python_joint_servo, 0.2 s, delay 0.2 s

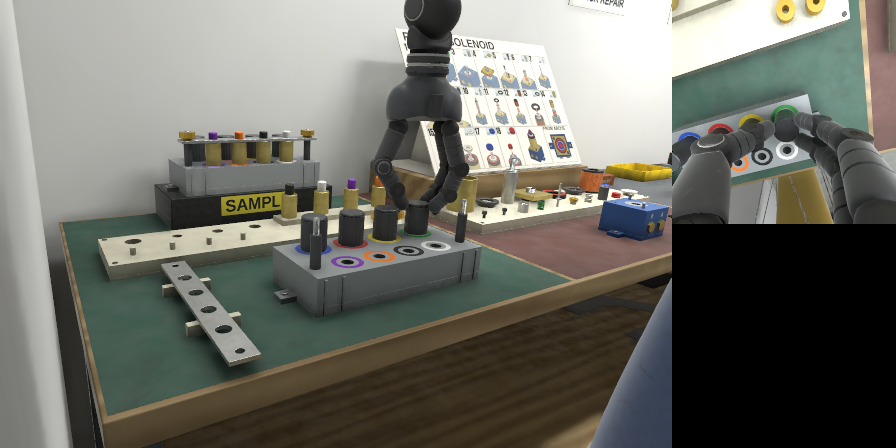R joints 127 28 -123 127 -60 18 -66, 595 -95 105, 0 0 -100, -34 -94 0, 24, tips 0 -23 176, 15 22 178, -15 25 178. Torso joints 606. Base. Camera 55 386 268, 81 -51 -28, -52 -85 4
arm.servo_j([2.214, 0.484, -2.139, 2.217, -1.053, 0.312, -1.147])
arm.gripper.move(0.024)
arm.move_thumb(0.000, -0.023, 0.176)
arm.move_index(0.015, 0.022, 0.178)
arm.move_middle(-0.015, 0.025, 0.178)
torso.move(0.606)
base.move(0.000, 0.000, 0.000)

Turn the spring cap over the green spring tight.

arm.servo_j([2.186, 0.499, -2.099, 2.217, -1.094, 0.301, -0.376])
arm.gripper.move(0.009)
arm.move_thumb(0.000, -0.011, 0.172)
arm.move_index(0.015, 0.012, 0.174)
arm.move_middle(-0.015, 0.011, 0.174)
torso.move(0.605)
